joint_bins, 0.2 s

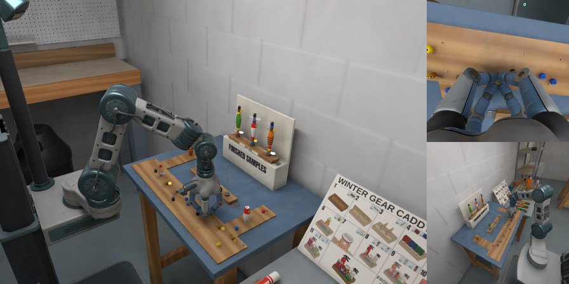R joints 79 -50 13 116 0 51 -83, 388 -328 37, 0 0 -100, 59 81 0, 8, tips 0 -13 157, 13 0 157, 0 14 157, -14 0 157. Torso joints 550. Base. Camera -92 -1057 784, 50 72 -47, 82 -57 1

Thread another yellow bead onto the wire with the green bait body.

120 127 113 123 128 148 139 0 128 128 128 128 128 128 128 128 128 128 128 128 128 128 128 128
